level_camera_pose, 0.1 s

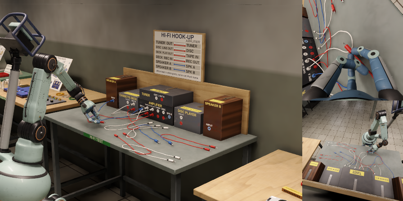R -315 707 2308, 64 70 -32, -62 71 32, 14, tips 0 28 102, 8 0 143, -9 0 142. Base. Camera 745, 0 24 97, 100 0 0
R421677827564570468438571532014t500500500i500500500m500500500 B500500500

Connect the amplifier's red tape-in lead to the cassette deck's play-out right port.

R423671832566570473435571527000i487499493m514498492
